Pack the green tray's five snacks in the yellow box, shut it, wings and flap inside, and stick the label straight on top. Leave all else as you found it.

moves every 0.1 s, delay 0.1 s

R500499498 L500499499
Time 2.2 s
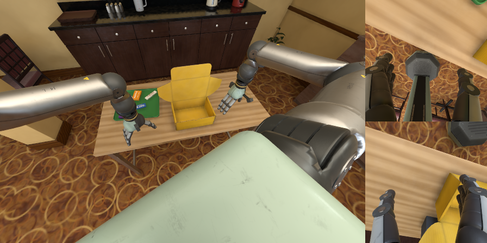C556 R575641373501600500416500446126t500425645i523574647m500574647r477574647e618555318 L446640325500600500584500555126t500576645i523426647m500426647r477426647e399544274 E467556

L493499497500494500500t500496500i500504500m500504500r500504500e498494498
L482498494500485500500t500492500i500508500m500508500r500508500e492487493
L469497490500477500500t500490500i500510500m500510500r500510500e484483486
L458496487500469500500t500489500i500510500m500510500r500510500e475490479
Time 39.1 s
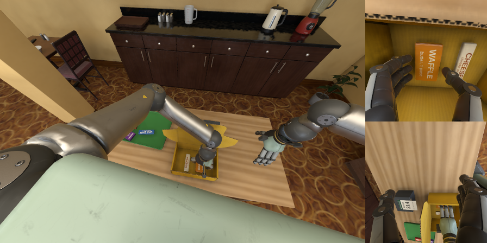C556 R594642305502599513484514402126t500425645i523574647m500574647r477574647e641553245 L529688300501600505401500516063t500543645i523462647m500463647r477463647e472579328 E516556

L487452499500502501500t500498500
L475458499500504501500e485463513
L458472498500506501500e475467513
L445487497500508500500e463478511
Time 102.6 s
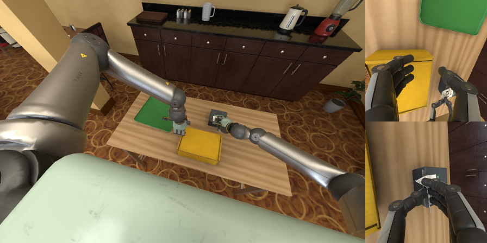C556 R560671361484571569521434572000t500496642i523500644m500509646r477512645e622598254 L499660347508595530525469592050t500534645i523467647m500467647r477467647e435546337 E516556

R499467498t500498501e507487503
R498474499m500498499
R499485499t500501499m500497499r500499500
hold
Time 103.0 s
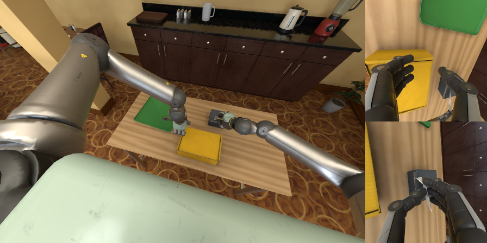C556 R560658360484571569521434572000t500493643i523503645m500508646r477514646e625593255 L499660347508595530525469592050t500534645i523467647m500467647r477467647e436546337 E516556

hold
Rt500501500
hold
hold
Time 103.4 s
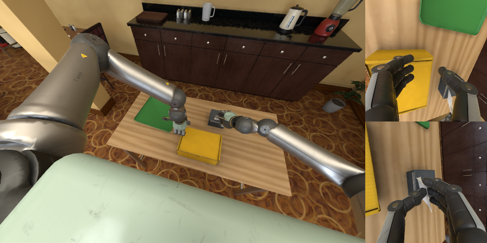C556 R560657360484571569521434573000t500493643i523503645m500508646r477513645e626593255 L499660347508595530525469592050t500534645i523467647m500467647r477467647e436546337 E516556

hold
Ri500499500
hold
Rt500502499
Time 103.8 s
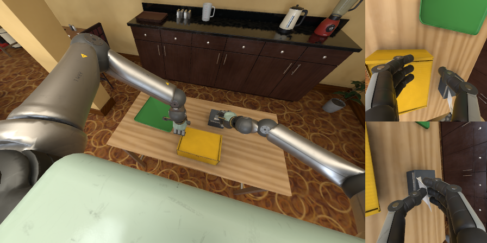C556 R560657360484571569521434573000t500493643i523503645m500508646r477513645e626593255 L499660347508595530525469592050t500534645i523467647m500467647r477467647e436546337 E516556

R499499499
hold
R497493497
R494482494
